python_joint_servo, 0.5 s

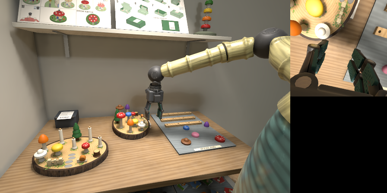R joints 122 33 51 97 -64 -68 62, 781 -147 135, 0 1 -100, -19 -98 -1, 58. Torso joints 599. Base. Camera 99 239 480, 86 -42 -29, -42 -90 4
arm.servo_j([2.127, 0.568, 0.895, 1.697, -1.120, -1.193, 1.075])
arm.gripper.move(0.058)
torso.move(0.599)
base.move(0.000, 0.000, 0.000)

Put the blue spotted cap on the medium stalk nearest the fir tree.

arm.servo_j([2.160, 0.747, 0.826, 1.725, -1.176, -1.217, 0.939])
